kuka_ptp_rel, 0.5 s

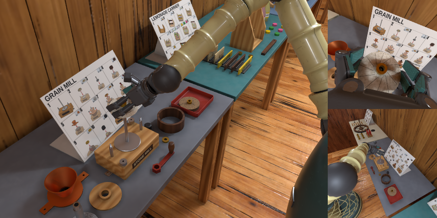R joints 144 27 42 115 -109 -51 97, 808 -108 262, 76 -7 -65, -9 -100 -1, 98. Torso joints 557. Base. Camera 398 615 903, 25 -73 -63, -95 -33 0

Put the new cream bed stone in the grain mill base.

PTP_REL {A1 -5.27, A2 -0.57, A3 -1.26, A4 2.10, A5 -9.02, A6 -0.51, A7 8.04}
GRIP(88.2)
